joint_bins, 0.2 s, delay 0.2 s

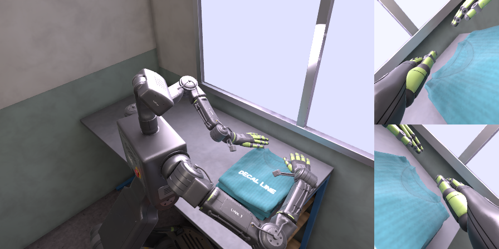R joints 43 55 -43 91 91 -46 -29, 553 -244 85, 18 24 -96, 68 67 29, 30, tips 56 104 74, 26 143 97, 5 153 102, -18 145 97, -40 123 85. L joints 93 18 -115 111 25 -68 106, 497 -23 85, 27 -9 -96, -93 22 -28, 28, tips 55 -104 74, 26 -140 101, 4 -153 102, -18 -145 98, -40 -123 85. Torso joints 379. Base. Camera -224 -801 1061, 36 72 -60, 87 -50 -7

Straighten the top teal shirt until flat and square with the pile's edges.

144 120 122 124 113 111 157 79 128 128 128 128 128 128 128 128 128 128 128 128 128 128 128 132 127 137 116 154 130 121 72 128 128 128 128 128 128 128 128 128 128 128 128 128 128 128 128 128 128 128
